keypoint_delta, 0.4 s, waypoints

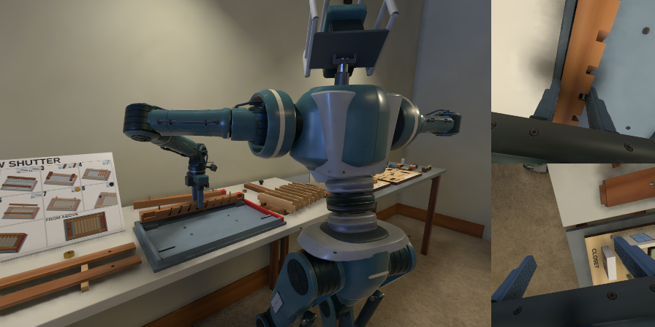R 527 230 1070, 0 100 0, -60 0 80, 110. L -191 327 866, -2 100 -1, 59 0 -81, 36. Base. Camera 388, 0 19 98, 100 0 0

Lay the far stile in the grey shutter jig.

R500500500 L502506502478501530520501472 B500500500
